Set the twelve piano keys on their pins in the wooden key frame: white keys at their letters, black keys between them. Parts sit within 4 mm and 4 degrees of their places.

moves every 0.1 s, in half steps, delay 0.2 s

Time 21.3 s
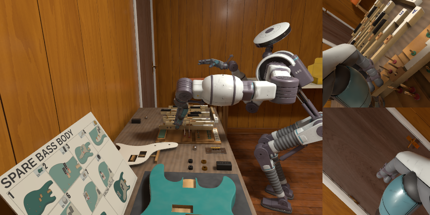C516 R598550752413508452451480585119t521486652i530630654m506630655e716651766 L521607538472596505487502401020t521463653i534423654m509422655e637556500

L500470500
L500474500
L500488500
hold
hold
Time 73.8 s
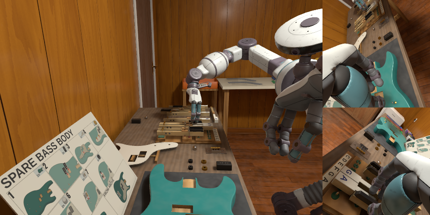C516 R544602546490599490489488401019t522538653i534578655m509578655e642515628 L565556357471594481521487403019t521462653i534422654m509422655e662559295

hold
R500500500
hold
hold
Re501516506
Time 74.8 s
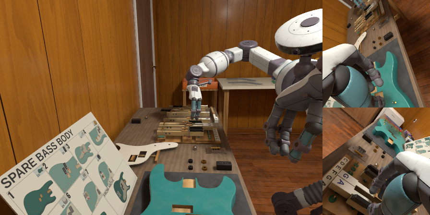C516 R544598546490599490489489401019t522538653i534578655m509578655e643519630 L565556357471594481521487403019t521462653i534422654m509422655e662559295

Re505538511
Re502540508
Re502538508
hold
hold
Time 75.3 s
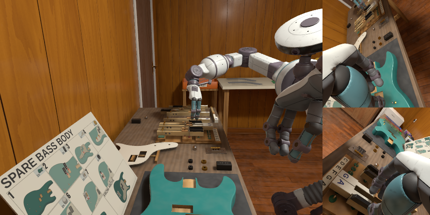C516 R544598546490599490489489401019t522538653i534578655m509578655e644531633 L565556357471594481521487403019t521462653i534422654m509422655e662559295

hold
hold
hold
R491484520500502500500
R482470541500508500500
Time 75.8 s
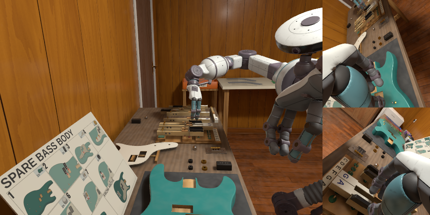C516 R544598546490599490489489401019t522538653i534578655m509578655e644532633 L565556357471594481521487403019t521462653i534422654m509422655e663559295

R472470558503528502500
R469486566507548507500
R468494568508562513500
R473498564509566516500e570520512
R475500558508566520500e568524511
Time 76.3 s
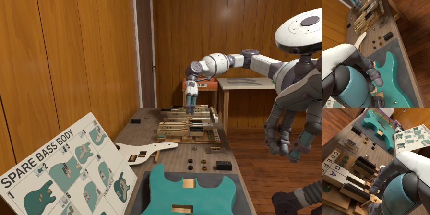C516 R539593556487599494472490405019t522538653i534578655m509578655e650532634 L565556357471594481521487403019t521462653i534422654m509422655e663559295

R476500552504566522500e562528509
R477498547497564522500e551528506
R477498547492564519500e540526506
R476498549489564516500
R476500549485566514500
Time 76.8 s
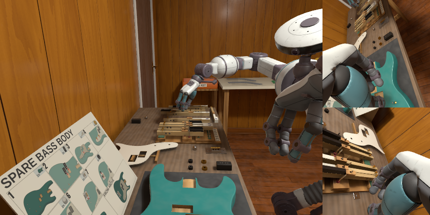C516 R532593572473596510425486435019t522538653i534578655m509578655e665537636 L565556357471594481521487403019t521462653i534422654m509422655e662559295

R474500548482568512500
R474500548481570514500
R474500548481568514500
R474502548482568512500
R474500548482568512500e452488496
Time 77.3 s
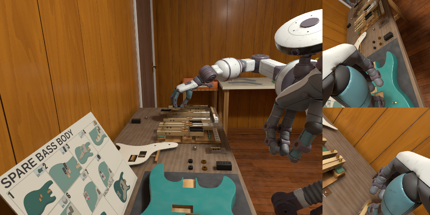C516 R525593585470594514405471490019t522538653i534578655m509578655e667540637 L565556357471594481521487403019t521462653i534422654m509422655e662560295

R474500548482568512500
R476502549482568512500
R473502549482570512500
R472500551481568506500
R469500552480566498500
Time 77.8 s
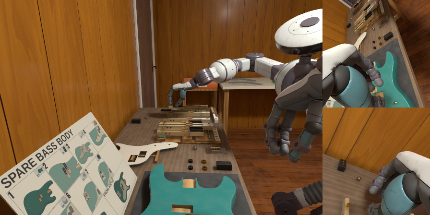C516 R519593599469594516424466555019t522538653i534578655m509578655e653535635 L565556358471594481521487403019t521462653i534422654m509422655e662559295

R468500553476566488500
R467500555476564481500e405466468
R466502557477564477500
R466508559477562477500
R463518560480560479500
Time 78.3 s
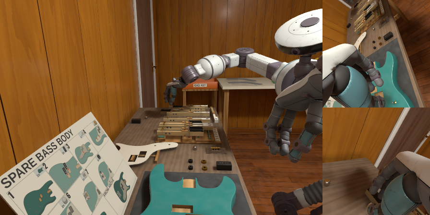C516 R512593612481597512462482590019t522538653i534578655m509578655e637528630 L565556357471594481521487403019t521462653i534422654m509422655e662559295

R466534559485556483500
R475546543491542489500
R487552525496524495500
R496538509501510498500
hold
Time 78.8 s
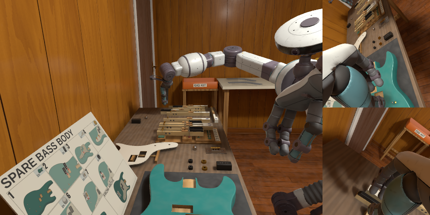C516 R505599626500600500508500600019t522538653i534578655m509578655e615526621 L565556357471594481521487403019t521462653i534422654m509422655e662559295

hold
R500500500
hold
hold
hold
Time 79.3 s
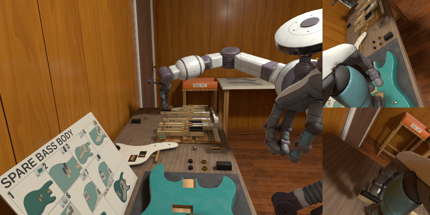C516 R505604627500600500512500599019t522538653i534578655m509578655e612527620 L565556357471594481521487403019t521462653i534422654m509422655e662559295

R500500500
hold
hold
R501504513e504512505
R503508524e507514507
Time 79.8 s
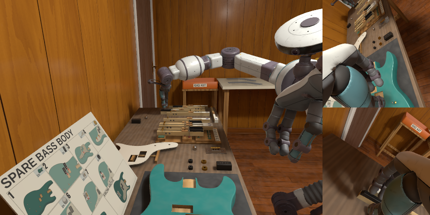C516 R505604627500600500512500599019t522538653i534578655m509578655e612527620 L565556357471594481521487403019t521462653i534422654m509422655e662559295

R505512525
R503514514
R501520506
R500524500
R498522499
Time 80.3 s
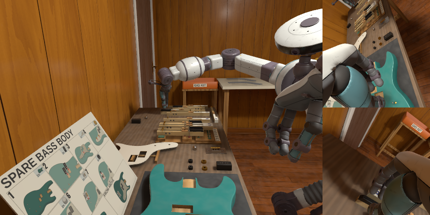C516 R505606631500600500512500599019t522538653i534578655m509578655e614529622 L565556358471594481521487403019t521462653i534422654m509422655e662559295

R499516497
R501512498
R501512498
hold
hold
